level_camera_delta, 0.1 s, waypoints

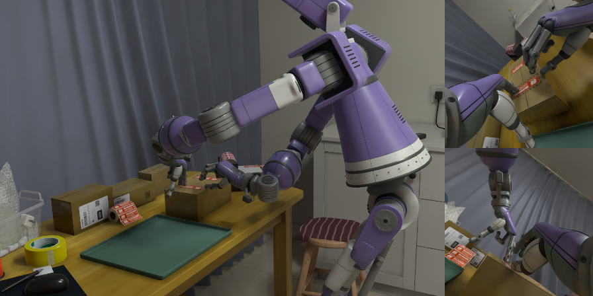R -74 559 1813, -77 47 44, -41 -88 23, 15, tips 15 31 125, 23 62 126, 7 62 125, -10 40 66. L -175 576 1804, -16 98 9, -30 4 -95, 96, tips 15 13 123, 24 -106 124, 6 -107 125, -10 -40 66. Base. Camera 682, -1 24 97, 100 3 0

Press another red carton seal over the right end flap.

R511498497500499500502t500497500i500503500m500503500r500500499 L500506498496500500500t500500500i501499500m499502501r500500500 B500500500
